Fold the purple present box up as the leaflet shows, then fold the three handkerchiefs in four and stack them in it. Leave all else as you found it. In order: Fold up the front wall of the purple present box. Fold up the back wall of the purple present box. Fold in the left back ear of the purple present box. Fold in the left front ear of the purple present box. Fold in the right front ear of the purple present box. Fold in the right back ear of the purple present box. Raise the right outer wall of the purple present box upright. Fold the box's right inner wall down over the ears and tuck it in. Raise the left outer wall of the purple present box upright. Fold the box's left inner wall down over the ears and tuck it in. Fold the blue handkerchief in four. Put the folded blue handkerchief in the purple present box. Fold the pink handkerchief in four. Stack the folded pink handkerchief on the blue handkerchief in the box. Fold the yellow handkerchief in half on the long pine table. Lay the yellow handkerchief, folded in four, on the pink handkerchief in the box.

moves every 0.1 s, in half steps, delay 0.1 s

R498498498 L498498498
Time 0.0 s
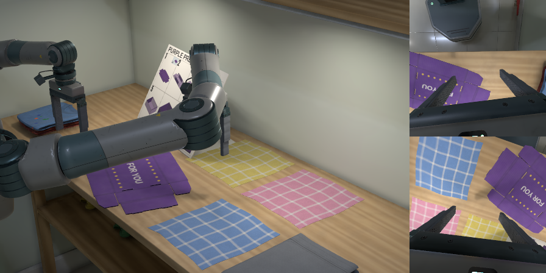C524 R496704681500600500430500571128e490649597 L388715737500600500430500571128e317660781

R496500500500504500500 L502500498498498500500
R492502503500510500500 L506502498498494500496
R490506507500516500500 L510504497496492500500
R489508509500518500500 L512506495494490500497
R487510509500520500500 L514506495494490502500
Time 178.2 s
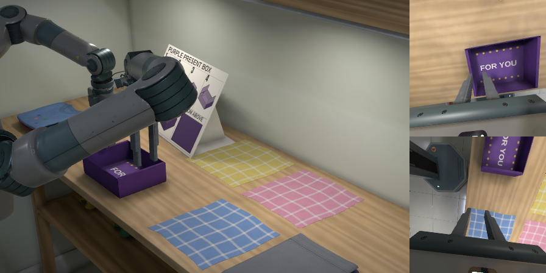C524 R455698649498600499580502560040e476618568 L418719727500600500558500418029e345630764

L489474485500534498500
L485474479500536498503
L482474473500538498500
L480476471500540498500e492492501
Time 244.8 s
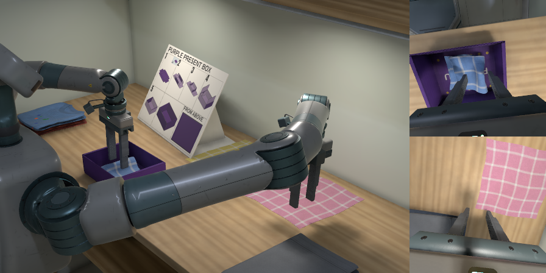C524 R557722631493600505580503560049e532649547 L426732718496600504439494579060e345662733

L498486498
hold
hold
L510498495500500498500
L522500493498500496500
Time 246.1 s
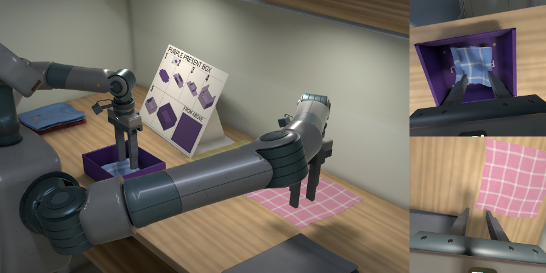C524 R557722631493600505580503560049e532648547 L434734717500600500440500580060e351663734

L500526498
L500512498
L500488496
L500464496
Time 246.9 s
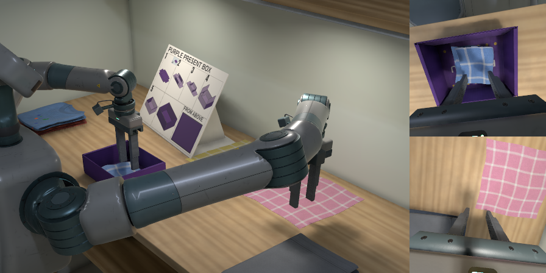C524 R557722631493600505580503560049e532649547 L435731716500600500440500580060e351662733

L507454487
hold
hold
hold
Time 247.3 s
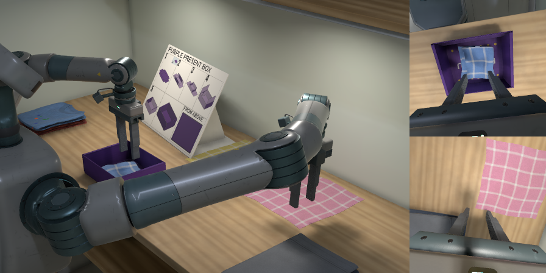C524 R557722631493600505580503560049e532649547 L436723715500600500440500580060e353658733

hold
L510494493500494500500
L521490489500486500500
L533486484500480500500
L539484481498476500500
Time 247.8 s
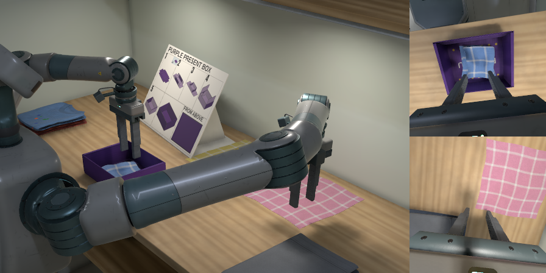C524 R557722631493600505580503560049e532649547 L437722714500600500438500578060e354658733

L543484481498476498500
L547484479498474498500
L551486477498472498500
L556488472498470500497
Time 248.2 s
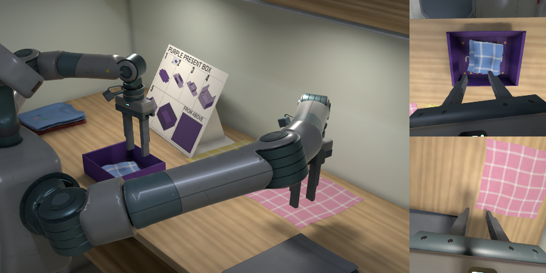C524 R557722631493600505580503560049e532649547 L444720711500600499428501569060e361656733

L564490472498468500500
L570492469498466500500
L578494467498464498500e583486484
L584496462498460498500
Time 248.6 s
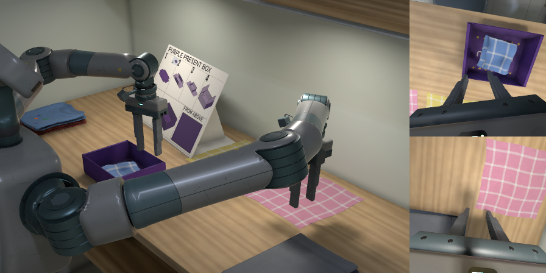C524 R557722631493600505580503560049e532649547 L453718707500600498417501556057e371655732

L590498460498458498500
L593500458498458498500
L597500457498456498500
L601498457498456498500
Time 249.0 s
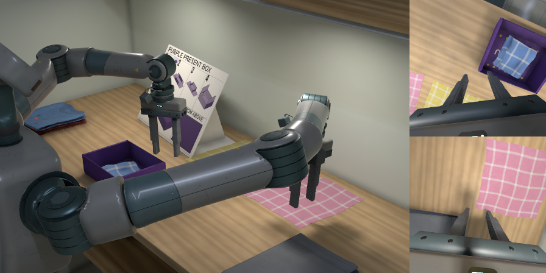C524 R557722631493600505580503560049e532648547 L465718702501600497408502539057e385653728

L603496455498454498500
L603498455498454498497
L601498455498454498500
L599500457498454498500e595496448
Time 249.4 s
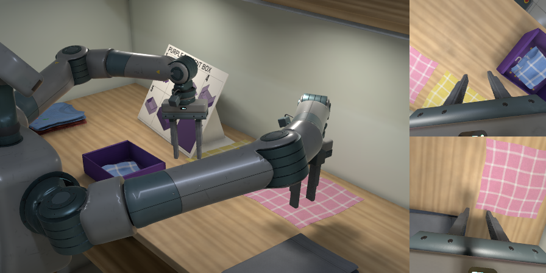C524 R557722630493600505580503560049e532648547 L484718695502600496401502512054e401652722

L595502459498456498500
L594508462498458498500
R498502500 L588512462498458496500
R498508502 L582520464498460496500
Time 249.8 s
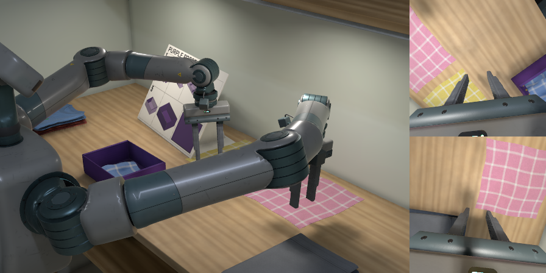C524 R557722630493600505580503560049e532648547 L499719688503600495401502487054e415651714

R498516504 L574524467498462498500
R498520506 L568528469498464498500
R498526506502500500500 L562530474498466498500
R498530506502500498500 L555532476500468498500
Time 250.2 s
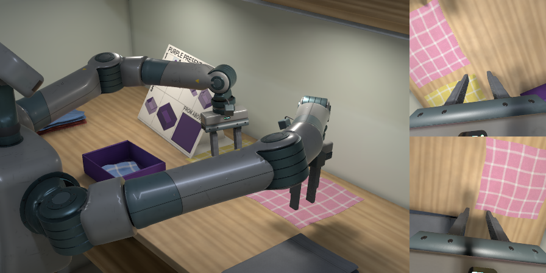C524 R558724631493600505580503560049e532649548 L511722684505600494405503469054e426654706

R499534508 L549534479500472498500
R499536510502500498503 L545534481500474498500
R499536510 L541532483498474498500
R499536510 L535532486498476498500
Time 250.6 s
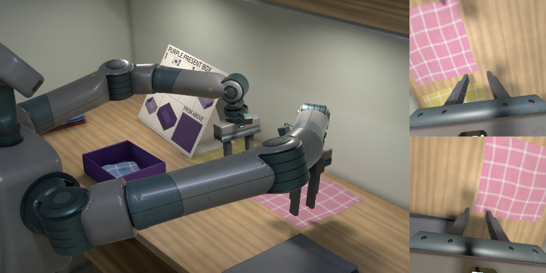C524 R558729632494600506580501560049e532652548 L521728679506600495413503451054e433657700

R499532508 L525532488498480498500
R498528506500500498500 L515530491500484498497
R496522504 L506528496
R496516504 L500526498
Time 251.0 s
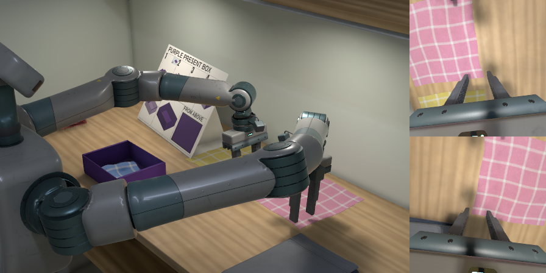C524 R558735634494600506580501560052e533655550 L526733677507600494419502441053e437661696

R496510504 L498518500
R498504502 L498510500
hold
hold
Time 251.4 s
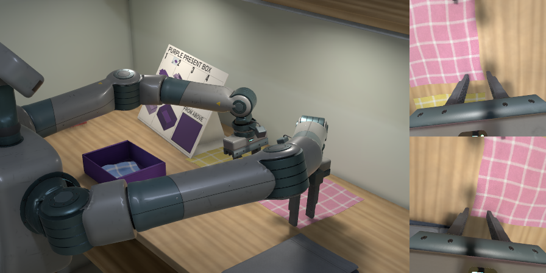C524 R558738634494600506580501560052e533657550 L526737677507600495420503439051e437663696

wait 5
L496498500
hold
hold
R498502502504500496500 L498504504
R498506502506500496500 L500510504
R498512502 L500514504
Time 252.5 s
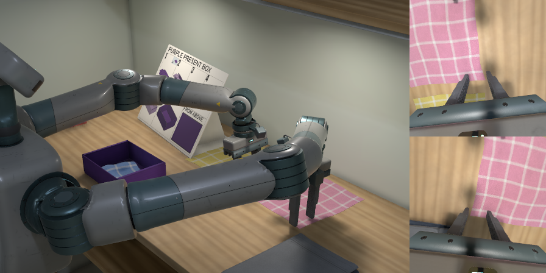C524 R558738634495600507580500560052e533657550 L526737677508600495420503440051e437663696

R498512502 L498514502
R498510500500500498500 L498510500
hold
hold
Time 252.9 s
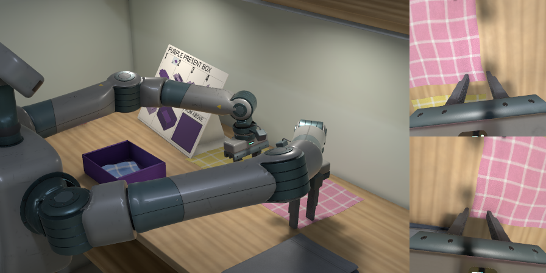C524 R558740635496600509580498560052e533658549 L527740678507600495420503440051e438664696

hold
R496498500500500500491 L496500500498500500492
hold
hold
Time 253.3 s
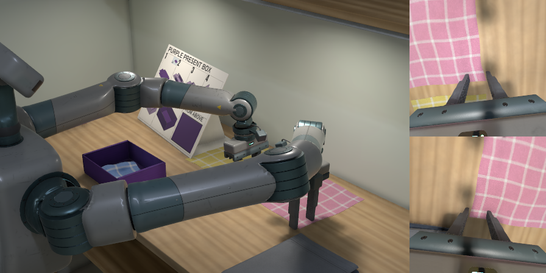C524 R558740635497600508580498560043e533658549 L527740678507600495420503440043e438665696

R498498500 L498498500500500500500
R498498500500500500492 L498498500500500500490
hold
hold
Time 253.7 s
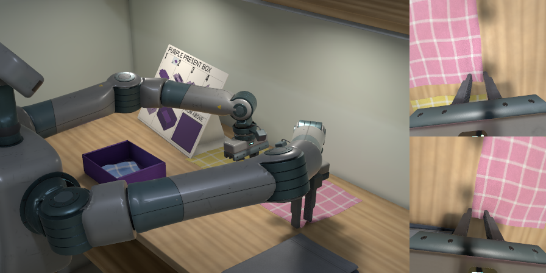C524 R558740635497600508580498560035e533658549 L527740678507600494420502440033e438665696

hold
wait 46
R498498500500500500492 L496500500500500500492
hold
hold
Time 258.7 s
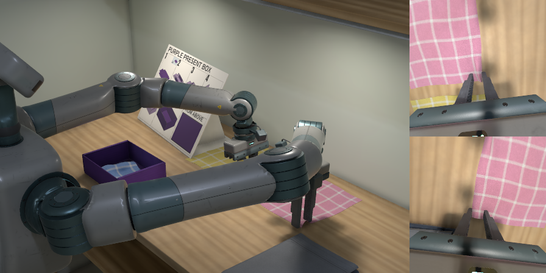C524 R558740635497600508580498560027e533658549 L527740678507600494420502440025e438665696

R498498500500500500497
hold
hold
R496498500500500498493 L498500500500500500492
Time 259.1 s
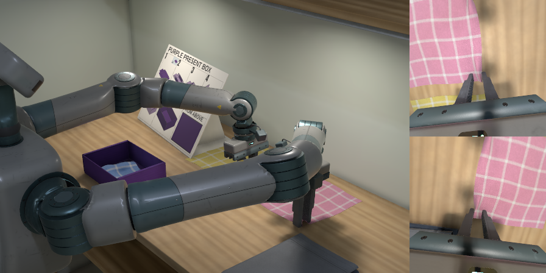C524 R558740635496600508580498560024e533658549 L527740678507600494420502440025e438665696

hold
hold
hold
hold
R498498500500500500492 L496500500500500500491
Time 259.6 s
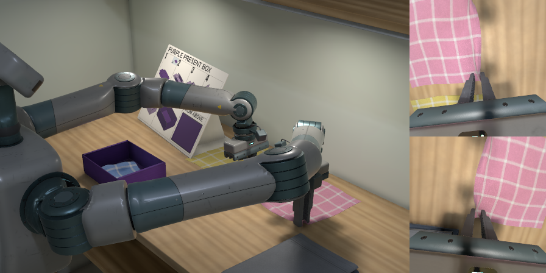C524 R558740635497600508580497560017e533658549 L527740678507600494420502440017e438665696

hold
hold
hold
R498500498500500500497 L498500500500500500495
